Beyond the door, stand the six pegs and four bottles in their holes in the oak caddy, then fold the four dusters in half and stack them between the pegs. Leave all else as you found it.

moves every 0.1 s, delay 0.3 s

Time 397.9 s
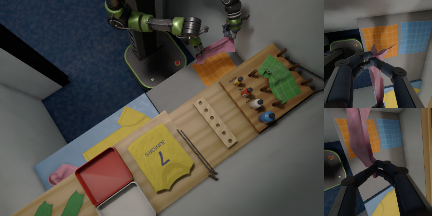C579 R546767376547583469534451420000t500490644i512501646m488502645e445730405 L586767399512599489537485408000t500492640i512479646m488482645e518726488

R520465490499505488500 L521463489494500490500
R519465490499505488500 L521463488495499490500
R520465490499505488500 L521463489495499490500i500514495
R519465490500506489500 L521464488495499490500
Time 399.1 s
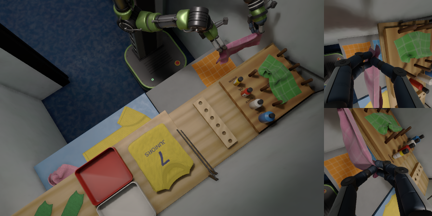C579 R565732366564565458497448415000t500490644i512501646m488502645e458728400 L607732385536591480530468410000t500492640i512479646m488482645e533730469

R510466491507510494500 L516466478505503500500
R510467492507510494500 L516467478505503500500
R510473493509509495500 L515472478505504500500
R510479495511509497500 L514478478504506500500
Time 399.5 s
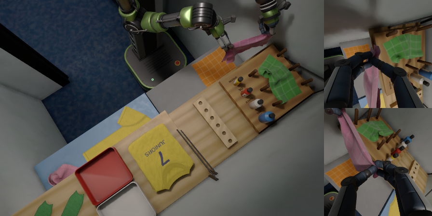C579 R569721363563564456484455412000t500490644i512501646m488502645e465727397 L613721377536592485528474408000t500492640i512479646m488482645e546728454

R511486496513507498500 L513486478503508500500
R512491498515506499500 L512492479502509499500
R512495498516505500500 L512495480501510499500
R512496498517505500500 L511496480501510499500
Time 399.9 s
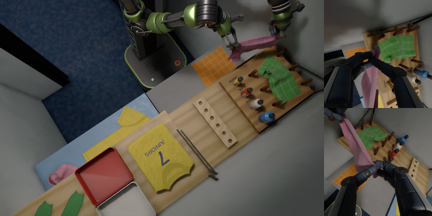C579 R573714360561567457473466410000t500490644i512501646m488502645e472725394 L618713370534593488523479405000t500492640i512479646m488482645e555724442

R512497499517505500500 L511497480501511499500
R512497499517505500500 L511497479501511499500
R512497498517505500500 L511498479501511499500
R511497498518505500500 L511497479501510500500
